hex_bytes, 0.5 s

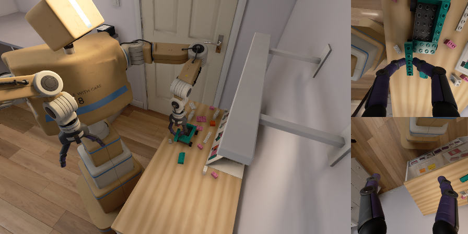R -316 618 423, 0 100 0, 77 0 64, 126, tips 0 -74 146, 0 74 147. L 47 790 683, 2 100 3, 96 -1 -28, 9, tips 0 13 145, 0 -13 146. Base. Camera 1660, 3 70 72, 100 -5 0

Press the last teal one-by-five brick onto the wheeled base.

8008067FF800800800000800800800800800800B818F885E80385F99CFFF800800800800800800800800800
